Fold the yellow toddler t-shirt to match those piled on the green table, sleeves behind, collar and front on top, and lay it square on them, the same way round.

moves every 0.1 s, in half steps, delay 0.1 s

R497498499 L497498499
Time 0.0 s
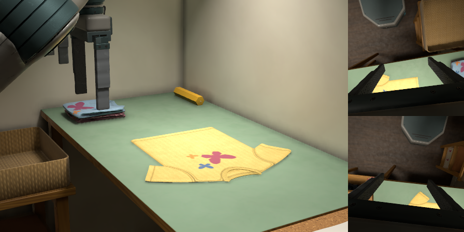C517 R460569510500600500454500589128e454517426 L423564597500600500454500589128e344514622

B502500500
B508501500
B516501500
B525502500
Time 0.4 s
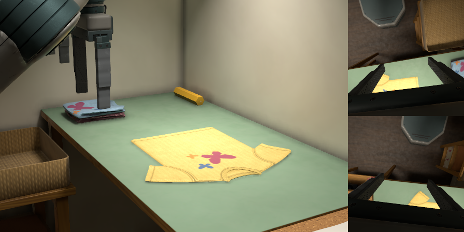C517 R462569511500600500454500589128e457517428 L425563598500600500454500589128e347514624

B533503500
B539503500
B545503501
B550504501
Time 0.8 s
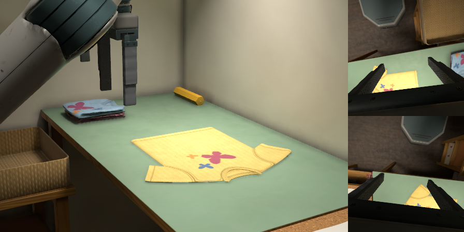C517 R474569519500600500454500589128e466517434 L438564606500600500454500589128e356514630

R499498498 B554505500
B557505500
B559505501
B560505501
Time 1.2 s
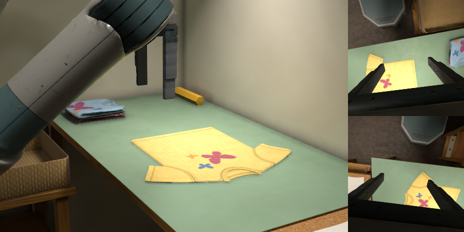C517 R494569532500600500454500589128e486517447 L457564618500600500454500589128e375514642

B560504500
B559504500
B557504500
B553504500
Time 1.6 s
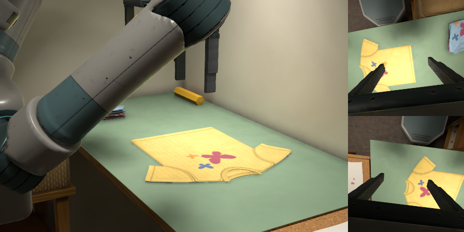C517 R516569546500600500454500589128e508517460 L479564632500600500454500589128e397514656

B548504501
B542504501
B536503500
B529502500
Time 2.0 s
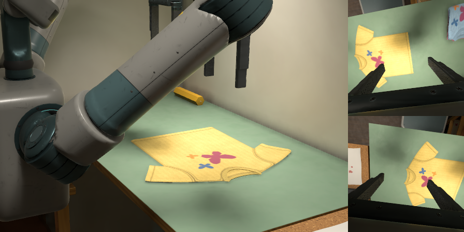C517 R533569557500600500454500589128e526516472 L496564643500600500453500588128e415513667

B521502500
B513501500
hold
hold
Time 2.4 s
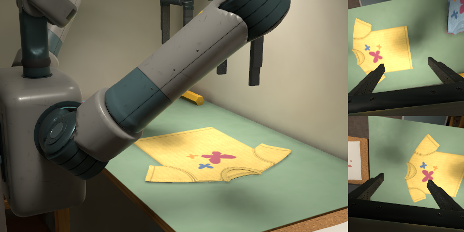C517 R540569561500600500454500589128e534516477 L503564647500600500453500589128e423513672

hold
hold
hold
R500500500 L500500500
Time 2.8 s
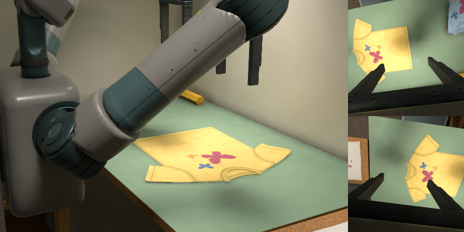C517 R540569561500600500454500589128e534517477 L503564647500600500453500589128e423514672

hold
Re503498501 Le503498503
Re504494500 Le504494505
Re509490501 Le505490507
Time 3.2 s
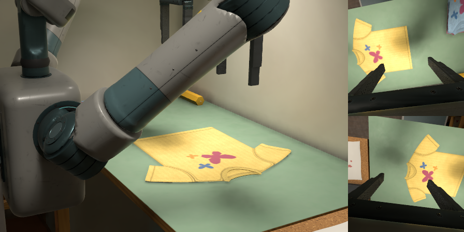C517 R540569561500600500454500589128e534516477 L503564647500600500453500589128e423513672

Re511488500 Le503486507
Re511484500 Le504482509
R497500499e513480499 L499500498e503478512
Re513476499 Le503476514
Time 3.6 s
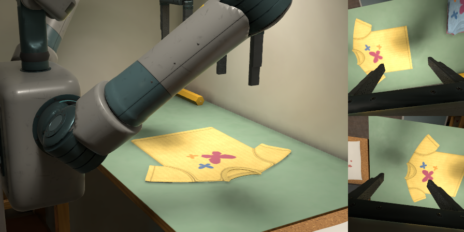C517 R540569561500600500454500589128e536513477 L503564647500600500453500588128e423510674

Re514474498 Le503474514
R499500498e514472498 Le503470514
Re516470498 L497500499e504468516
Re517468500 Le506466515
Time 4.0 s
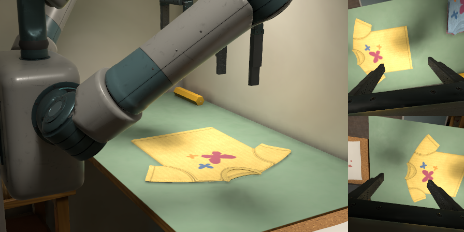C517 R540569561500600500454500589128e537510476 L503564647500600500453500588128e423507675

Re518468501 Le507466517
Re518466501 Le507466517
Re518466501 Le509464516
Re519466503 Le508464514
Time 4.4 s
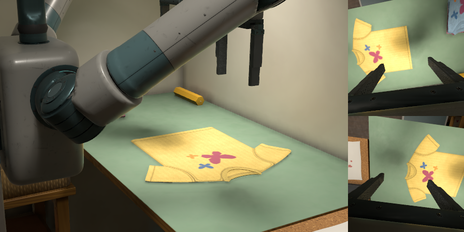C517 R540569561500600500454500589128e540503476 L503564647500600500453500588128e424499679

Re517466504 Le510464513
Re517468504 Le510466513
Re517468504 Le510466513
Re517468504 Le512466513
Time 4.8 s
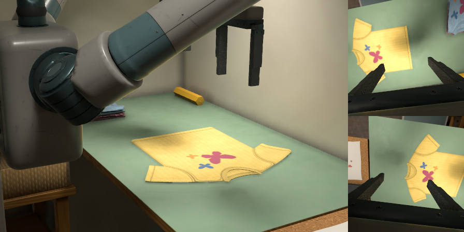C517 R540569561500600500454500589128e542498476 L503564647500600500453500589128e424495680

Re517468506 Le512466513
Re517468506 Le512466513
Re516468507 Le513466512
Re516470508 L497498499e513466510
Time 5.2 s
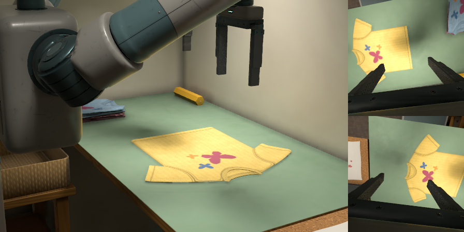C517 R540569561500600500454500589128e545491476 L503564647500600500453500588128e426487683

R497498499e514474507 Le512470508
Re512478508 Le512476508
Re509482507 L499496498e511480506
R497496499e509486505 Le510484504
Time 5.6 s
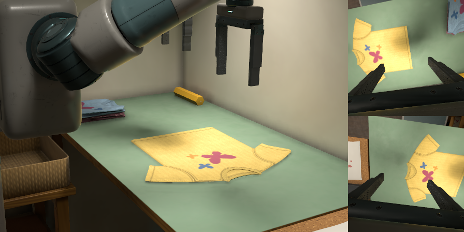C517 R540569561500600500454500589128e547487477 L503564647500600500453500589128e427483684

Re507488506
hold
R499496498
hold
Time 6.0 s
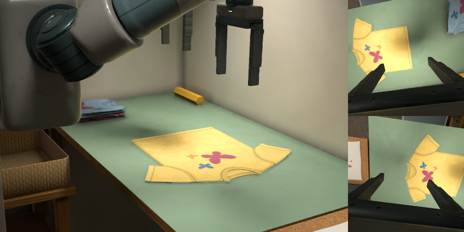C517 R540569561500600500454500589128e547485477 L503564647500600500453500588128e428481684

hold
R497504499500508500497 L495504498500508500497
R494514500500516500490 L491514495500516500490
R489526500500526500500 L489528494500528500500
R486536502500536500493 L486538493500536500493
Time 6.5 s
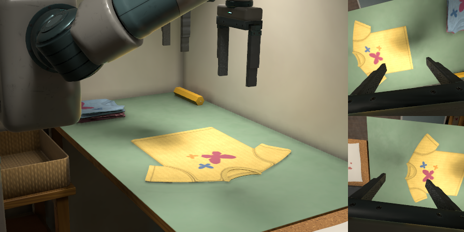C517 R539571561500600500458500591118e548485478 L502565647500600500458500591118e428482685

R484540502500542500500 L484546492500542500500
R484542502500544500493e505500522 L481548490500544500493e507528517
R484544502500546500500e505498522 L481550490500546500500e506528515
R484544502502546499493 L481548490499546498493e508528514
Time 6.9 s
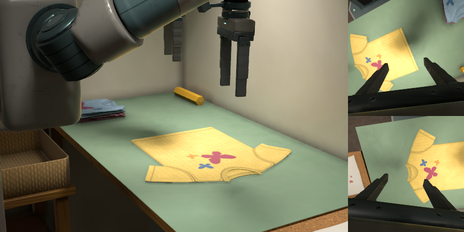C517 R537577561500600500480500598104e548486480 L500573646500600500480500598104e428486687

R483544500500546500500 L481550490500546500500
R484544502500546500494 L483548490500544500494
R484544502500544500500 L483550490500544500500
R484544502500544500493 L483548490500546500493
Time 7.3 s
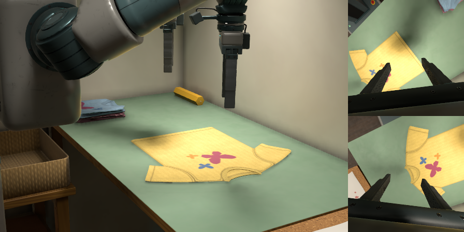C517 R535586562500600500509500600091e549486485 L497582644500600500509500600091e429492690

R484544502500546500500 L481550490500546500500
R484544502502546499493 L483548490499546498493
R484544502502546499500e503506529 L483550490499546498500e508530510
R483544500500544500493 L483548490500546500493
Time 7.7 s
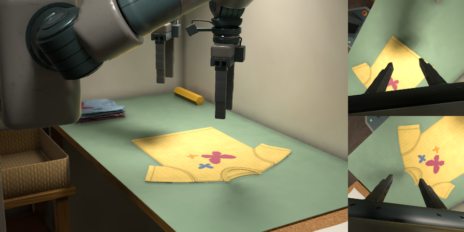C517 R532593563500600500534500594077e550488489 L494591643500600500534500594077e430497693

R484542502500546500500 L481548490500546500500
R486544502500546500493 L481548490500544500493
R486544502500546500500e512528525 L481550490500544500500
R483546500500546500494e520544518 L481550490500544500494
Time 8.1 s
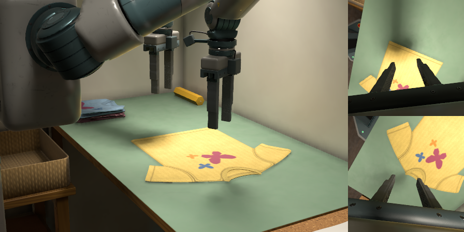C517 R530601563500600500557500582063e551489494 L491599642500600500557500582063e431502694

R483544500500544500500e519544520 L483550490500546500500
R484544502502544499493 L483548490500546500493
R484544502502546499500 L482550488500546500500
R484546502500546500495e515540522 L483550490499544498495
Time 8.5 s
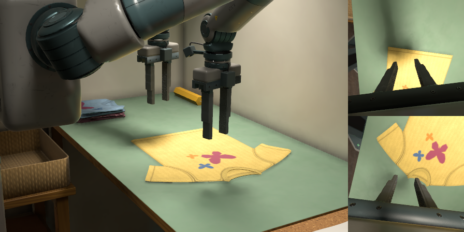C517 R527608564500600500576500565050e553495497 L489607640499600500576501565050e433507695

R486550502500542500500e516546524 L484554492499542498500
R487558501500536500500e518554523 L485560491499536498500
R492572501e526580515 L489576494500524500500e518564508
R496584500500512500500e527596513 L494586496e521578509
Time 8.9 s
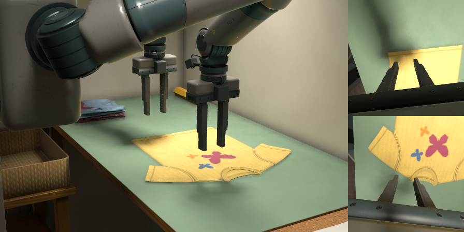C517 R526617564500600500588500548045e556503501 L486617639500600499588500548045e435514696

R497582499 L498582496
R499568498 L499568498
R497542497 L499542498
R497520497 L497520499
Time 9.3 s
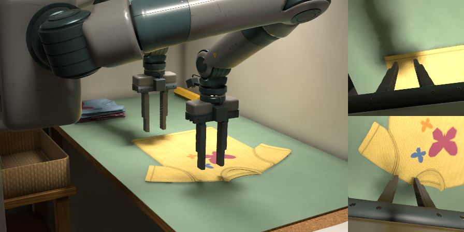C517 R525629564499600499589501546045e559515502 L487629639500600499589501546045e438524697

hold
hold
hold
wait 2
L498496496
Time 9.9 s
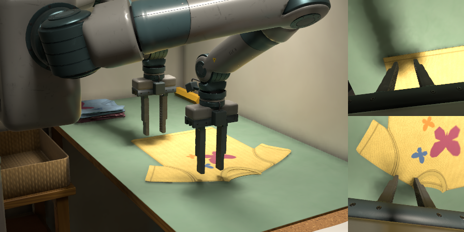C517 R525630564500600499589500546045e559516502 L486630639500600499589500546045e438524697

R497496497
hold
hold
L497496499
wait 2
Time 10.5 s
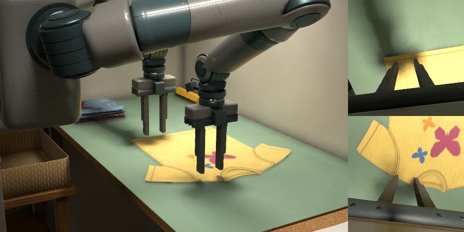C517 R525630564500600499589500546045e559516502 L486630639500600499589500546045e438524697

R499500498 L499500498
R498508501 L499508498
R495516504 L497516499
R495522504 L497522499
R497522503 L498522501
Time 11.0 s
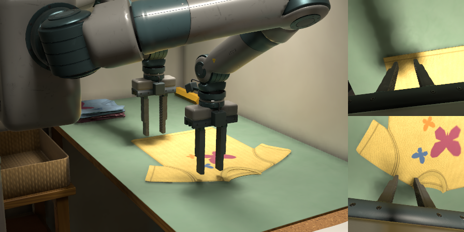C517 R525632564500600499589501546045e560518503 L486632639500600499589500546045e438526697

R498518501 L499518498
L499512498
R499508498 L499506498
R498506496 L499504498
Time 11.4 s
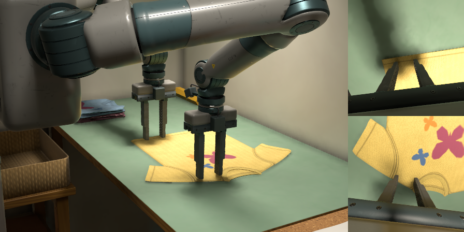C517 R525635565500600499589500546045e560520504 L486635639500600499589500546045e438528697

R499506498 L499504498
R499504498 L499506498
R499504498 L499506498
R499504498 L497506499
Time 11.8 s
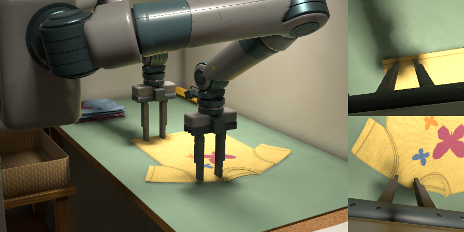C517 R525636565500600499589501546045e560520504 L486635639500600499589500546045e439528697

R499504498 L497506499
R499504498
hold
hold
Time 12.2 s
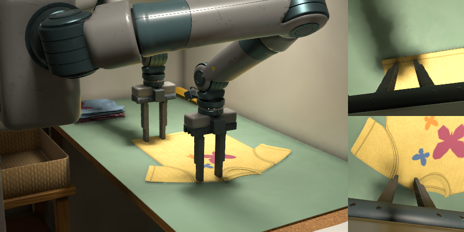C517 R525636565500600500589500546045e560521504 L486636639500600500589500546045e439528697

R499504498500500500492 L499504498500500500492
hold
hold
R497502497500500500503 L497504499500500500503
R497502497500500500497 L497502499500500500497
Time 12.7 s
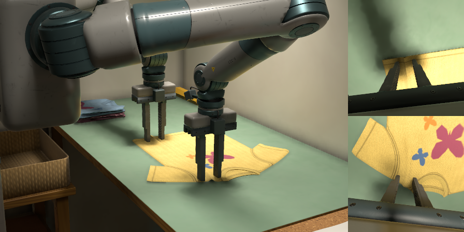C517 R525636565500600500589500546037e560521504 L486636639500600500589500546037e439528697

hold
R499504498
L497504499
R499502498500500500493 L497504499500500500493
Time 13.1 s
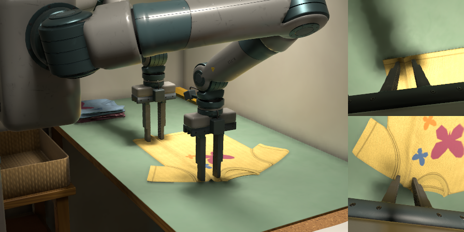C517 R525636565500600500589500546034e560521504 L486636639500600499589500546035e439528697

hold
hold
R499504498 L499502498
R499504498498500501496 L499502498500500500496
L499504498
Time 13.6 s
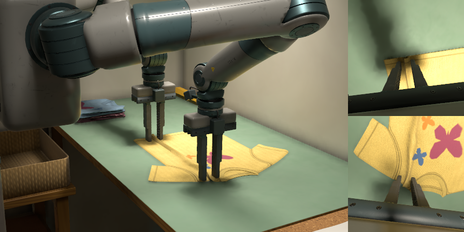C517 R525636565500600500589500546024e560521504 L486636639500600499589500546024e439528697

hold
hold
R498502496500500500494 L497502499500502500494
hold
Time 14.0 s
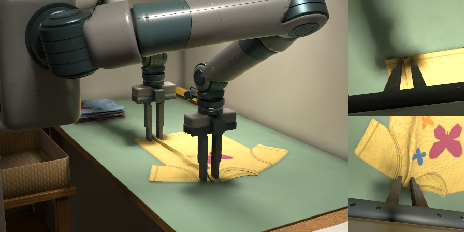C517 R525636565500600500589500546018e560521505 L486636639500600499589500546019e439528697

R498504496 L497504499
hold
R498504496500502500495 L497504499501500502495
hold
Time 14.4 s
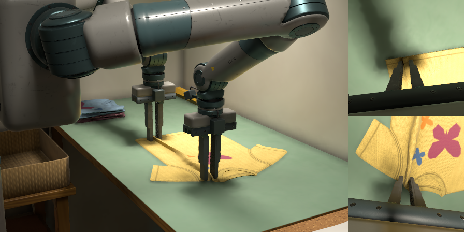C517 R525636565500600500589500546014e560521504 L486636639501600499589500546014e438528697

hold
hold
R499504498500500500496 L497502499500500500495
hold
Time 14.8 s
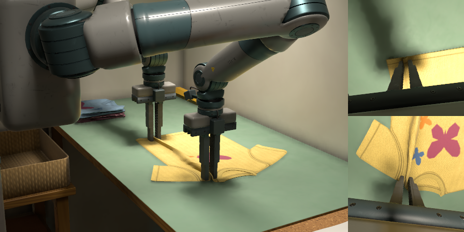C517 R525636565500600500589500546010e560521504 L486636639500600500589500546009e439528697

L499504498
hold
R499502498498500501497 L499504498500500500497
hold
R499500498500500500500 L499498498500500500503
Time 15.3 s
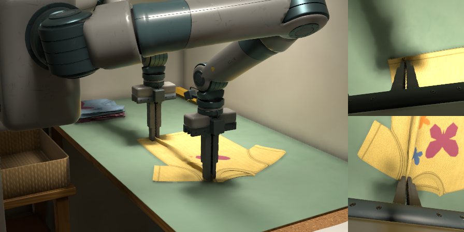C517 R525636565500600500589500546005e560521504 L486636639500600500589500546004e439528697

hold
R499500498502500499503
hold
hold
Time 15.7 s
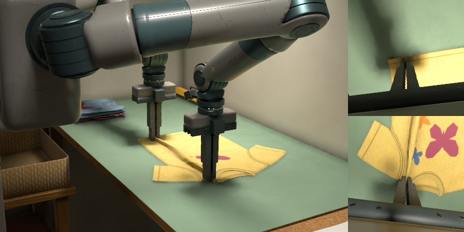C517 R525636565500600500589499546006e560521504 L486636639500600499589500546005e439528697

R499500498500500500495 L499500498500500500495
hold
hold
hold
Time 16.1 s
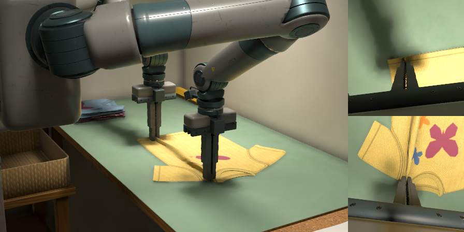C517 R525636565500600500589499546004e560521504 L486636639500600499589500546003e439528697

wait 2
R497492499 L497492499
R497482497 L497482499
R494468496 L495468498
R493458494 L492458497
R493450494 L492450497502500499500
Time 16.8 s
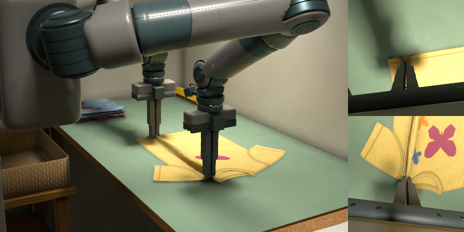C517 R525633565501600500589499546004e560519503 L486633639500600499589500546003e438527697

R493448494 L492448497
R493448494e492460490 L491448495
R491448495498500501500 L494448496
R491448495 L492448497
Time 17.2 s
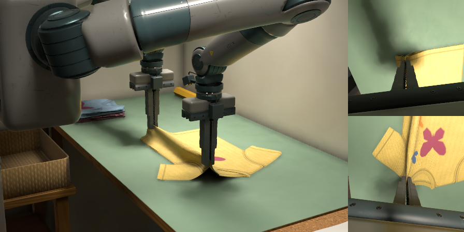C517 R523624564501600500589499546004e559512501 L485624638500600500589500546003e435521698

R491448495 L492448497
R493456494 L492456497e490470497
R496464495 L495464498
L497478497
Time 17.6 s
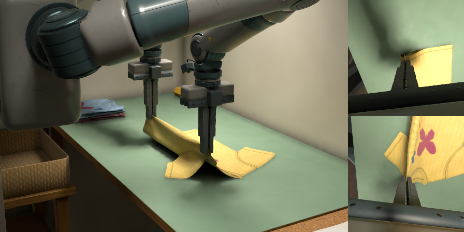C517 R522616564500600500589500546004e557507499 L484616638500600500589500546003e432517698

hold
hold
hold
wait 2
R501486497 L498486496502498499500
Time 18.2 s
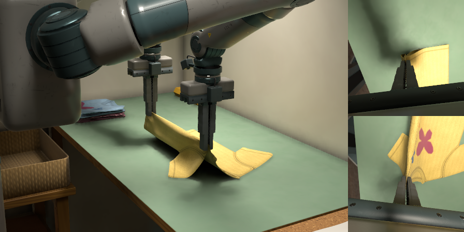C517 R522615563500600500589500546004e557506499 L484615638500600500589500546003e432516698

R504472498500498500500 L498472494
R508452499500496500500 L499452492500494500500
R512440497500494500500e489464474 L497438488500494500500
R514430497500494500500e487458469 L497430488501492502500
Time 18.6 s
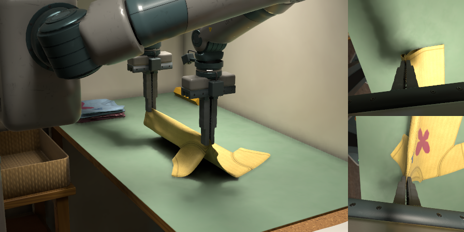C517 R524609563500600500588500548004e556502496 L484609637501600500588499548003e431512697

R516426498500492500500e486458467 L497426486501492502500
R518426497500492500500e486462467 L498426484501492502500
R521428498500490500500e487466469 L498426484500490500500
R525428498500488500500e487470469 L499426481500488500500
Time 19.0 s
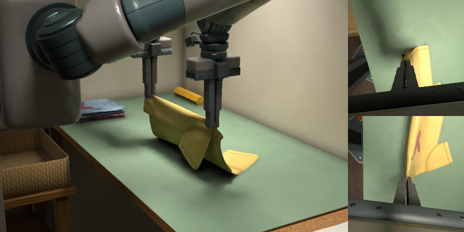C517 R527598563500600500586500551004e554495491 L483598635500600501586500552003e430505696

R527430498500488500500e487474469 L498428479500486500500
R530428499500486500500e488476470 L497430477500486500500
R532430498500486500500e489478472 L497430476500486500500
R532430500500486500500e490480476 L498430473500486500500
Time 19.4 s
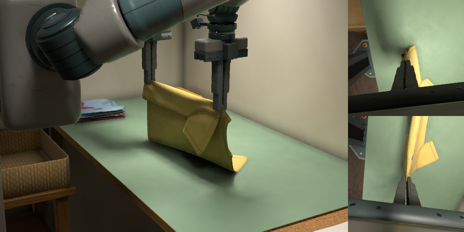C517 R531588563500600500582500557004e552492487 L483588632500600501582499557003e429500694

R533432502500484500500e492484480 L497432471501486502500
R538434502500482500500e491486484 L499434470501484502500
R539436501500482500500 L500436468500482500500
R542436502500482500500 L499436466500480500500
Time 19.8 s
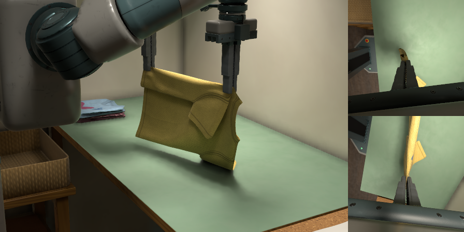C517 R538576564499600500576500565004e550488482 L483576627500600501576500565003e429490690

R542436502499480498500 L498436464500480500500
R545440503499478498500 L501440459498478501500e509452470
R547444505499476498500 L501444454498476501500
R552446507500474500500 L503446449500474500500
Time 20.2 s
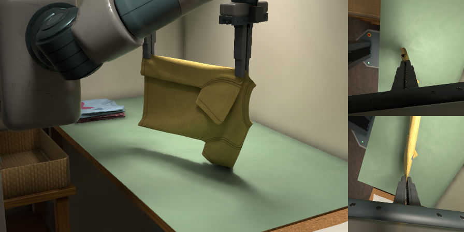C517 R544567564500600500569500572004e549487480 L483567622500600501569500572003e430485686

R556450510500472500500 L504450446500472500500
R558456511500470500500 L506454441500470500500
R557462512500470500500 L507462439500470500500
R550470512499472498500e502504516 L508470445500472500500
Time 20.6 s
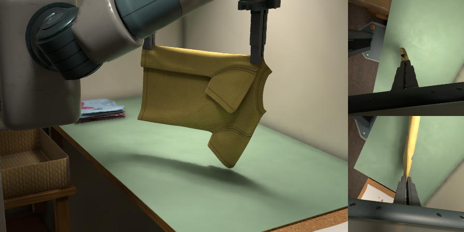C517 R555559566499600500555501583004e550488481 L485558612500600501555500584003e434474678

R541478509499478498500e502502514 L505478455500478500500
R524486505499486498500 L501486470
hold
hold
